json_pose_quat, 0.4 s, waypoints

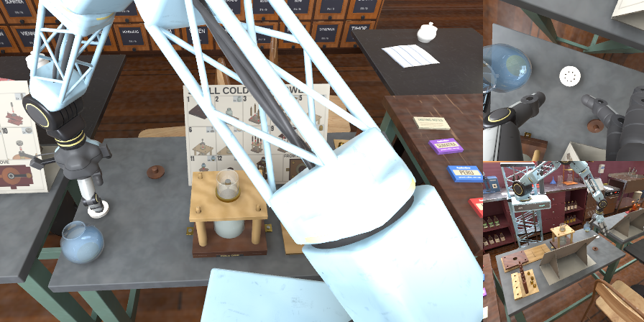R 454 609 101, 0 -1 -100, 91 41 -1, 67, tips 0 -46 176, 30 123 158, 0 44 178, -30 124 157. Camera -33 167 765, 70 9 -71, 13 -99 1
{"arm": {"position": [0.454, 0.609, 0.101], "rotation": [0.001, 0.544, 0.839, -0.004], "gripper": 0.067, "thumb": [0.000, -0.046, 0.176], "index": [0.030, 0.123, 0.158], "middle": [0.000, 0.044, 0.178], "ring": [-0.030, 0.124, 0.157]}}

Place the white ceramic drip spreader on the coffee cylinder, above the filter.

{"arm": {"position": [0.456, 0.631, 0.053], "rotation": [-0.001, 0.537, 0.843, 0.000], "gripper": 0.068, "index": [0.030, 0.125, 0.157]}}
